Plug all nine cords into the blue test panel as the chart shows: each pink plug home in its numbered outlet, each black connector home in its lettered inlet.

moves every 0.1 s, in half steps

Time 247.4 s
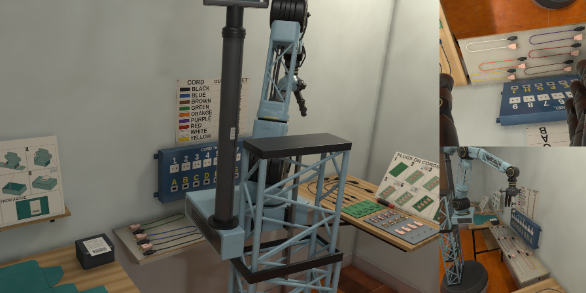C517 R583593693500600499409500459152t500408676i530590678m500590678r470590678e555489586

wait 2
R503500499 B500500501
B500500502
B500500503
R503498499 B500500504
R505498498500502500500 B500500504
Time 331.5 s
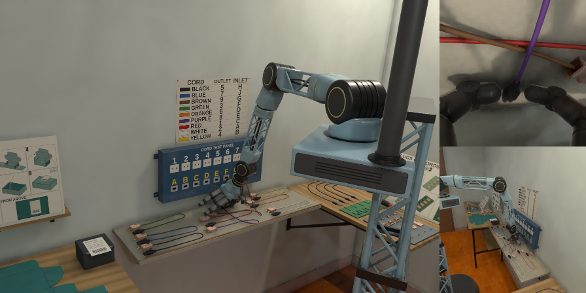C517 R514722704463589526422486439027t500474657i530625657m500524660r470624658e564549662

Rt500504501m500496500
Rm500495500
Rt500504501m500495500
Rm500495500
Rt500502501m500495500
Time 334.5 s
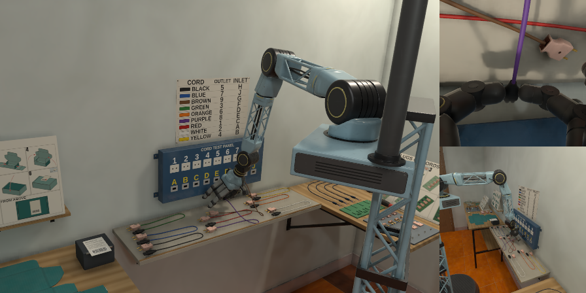C517 R515707701463589528423487438014t500479658i530597676m500517660r470594677e560533659

R518438451512496500500
R519428453t500508495i500499500m500488494e464424466
R513424459505500498500t500510495m500486493e482420470
R509420471t500511494i500499500m500484492e491420470
R503420479501502498500t500513493m500481490e497422469
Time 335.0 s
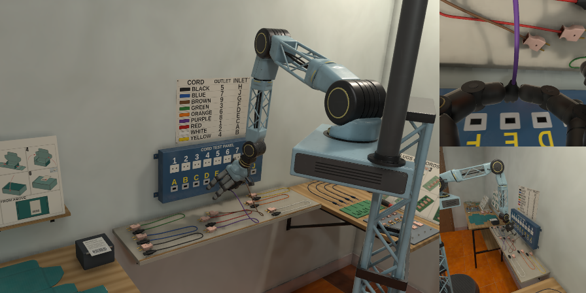C517 R519687690463587533424492436014t500479658i530595676m500517660r470595676e553512651

R489450499t500514492m500479488e501454482
R478494524e500498500
R472520537t500515492m500478488
R477524533t500512493i500499500m500483491r500499501
R486514517t500513493m500481490
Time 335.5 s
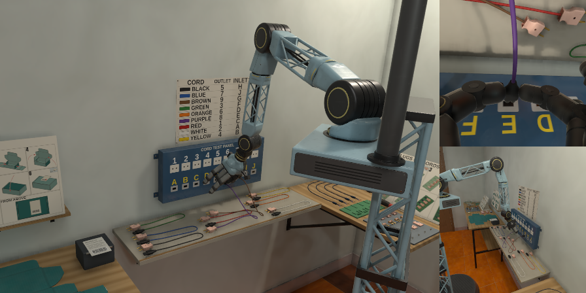C517 R514684695464587533423492437014t500480658i530594676m500517661r470595676e552510650

Rt500514492m500478488
R499500502t500512493m500481490
R501500503t500509495i500498501m500487494r500498501
Rt500508496i500499501m500489495
Ri500500501r500499500
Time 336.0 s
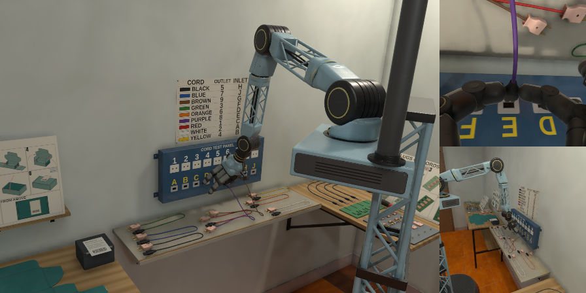C517 R514685696464587534423492437014t500480658i530592677m500517661r470593677e552512650

Rt500508495i500501500r500501499
Ri500501499
hold
hold
hold
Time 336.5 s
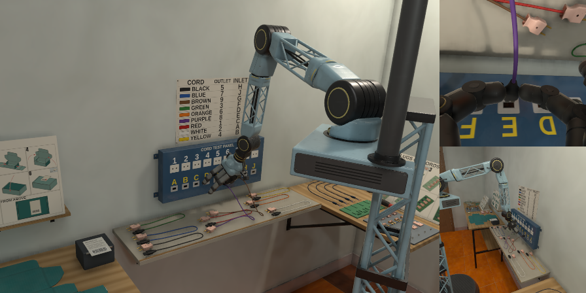C517 R514685696464587534423492437014t500480658i530593677m500517661r470594676e552512650

hold
hold
hold
R497498505498498499500
R494496511495496497500
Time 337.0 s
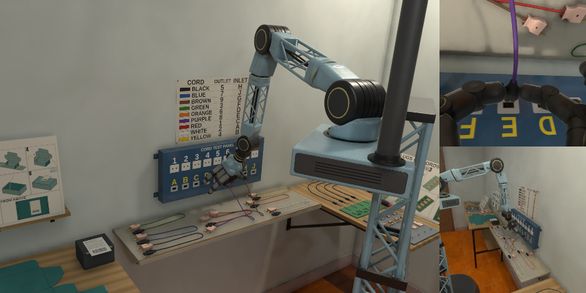C517 R513685696464587533423492436014t500480658i530594676m500517661r470594676e553512650

R494496515492494498500
R492496514494494499500
R496496511i500501500m500488494r500501500
R495498509m500489494
R493500508
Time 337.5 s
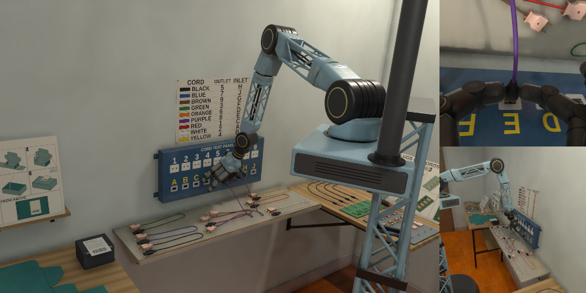C517 R512684700464589528425491434014t500480658i530595676m500517661r470595676e560512653

R493500508
R494500506
R493498508m500488494
R493500508t500510494m500485492
R494500511t500511493m500483491
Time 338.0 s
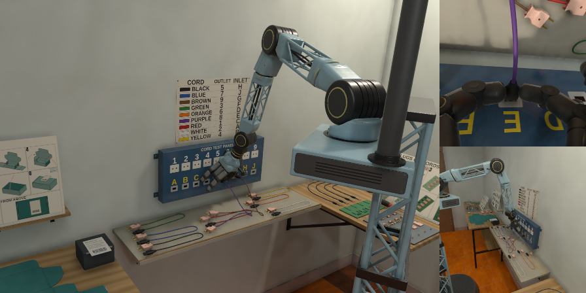C517 R511684701464589528425491434014t500480658i530595676m500517661r470595676e560513654

R491500511t500512493m500481490
R491502511t500514492m500479488
Rt500515491m500477486
hold
R496500507
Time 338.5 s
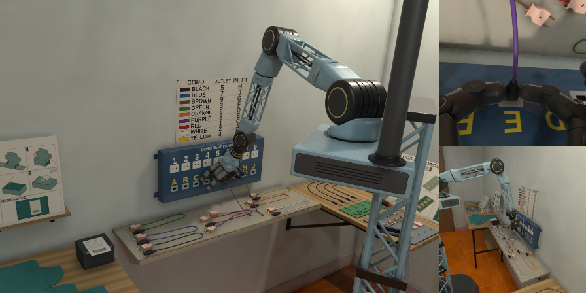C517 R510685702464589528426491434014t500480658i530595676m500517661r470595676e561513654

R497498505
hold
hold
R496500503500502500500t500513492m500480488r500499500
R497498501502502501500t500511493m500482490
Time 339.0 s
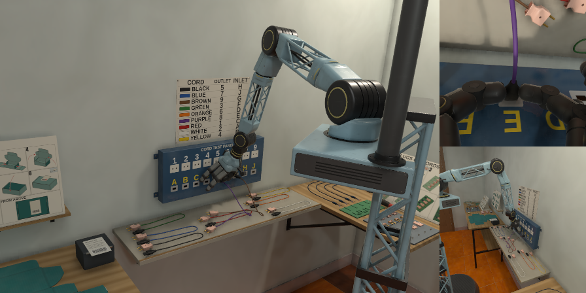C517 R510685702464589529425491434014t500480658i530595676m500517661r470595676e560513654

R498498499502504501500t500510494m500484492
R496498498501504503500m500485492
R497498496t500509495m500486493
R499498497502502501500m500487493
R496498498t500508495
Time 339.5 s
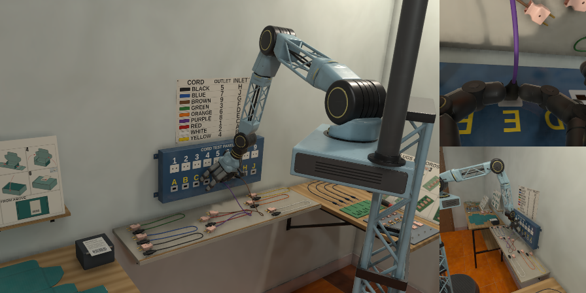C517 R510685702463588530425491435014t500480658i530595676m500517661r470594676e558513653

R495498502m500488494
R495498504
R494498506
R491498509
R490498510m500489494
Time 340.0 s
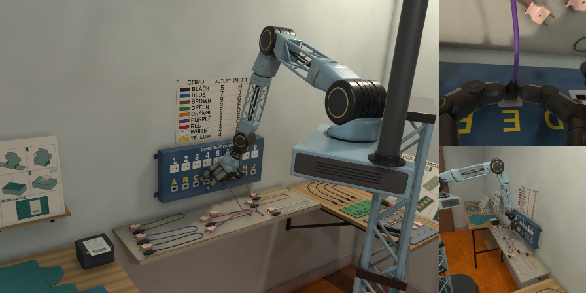C517 R510684702464588530425491435014t500479658i530595676m500517661r470594676e558513653

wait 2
Rt500504498m500494498
Rt500500501m500499500
Rt500499500m500501500
Rt500499500
Rt500498500m500502500
